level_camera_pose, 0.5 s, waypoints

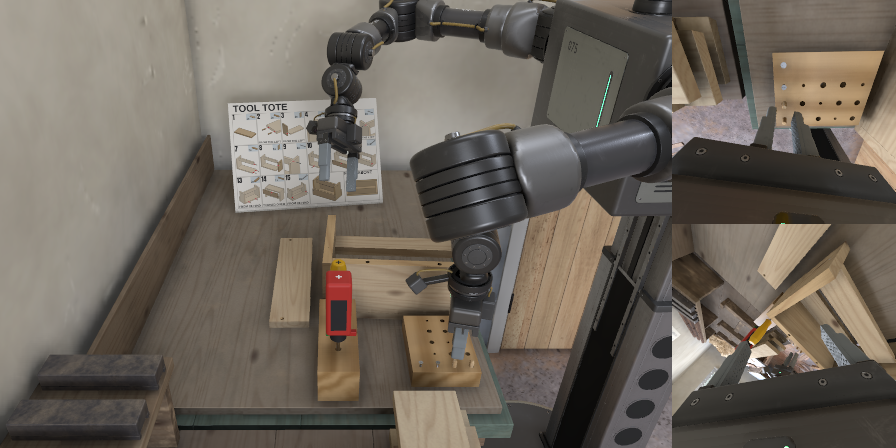R 9 479 989, -3 78 -63, 52 55 66, 98. L 216 637 673, 0 100 0, 24 0 97, 22. Base. Camera 741, 0 51 86, 100 -1 0
R502620497497578437552555566098 L554659418500600500524500597022 B500500500

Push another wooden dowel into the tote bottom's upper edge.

R480623490499590456488544589098 L554660419500600500524500597022
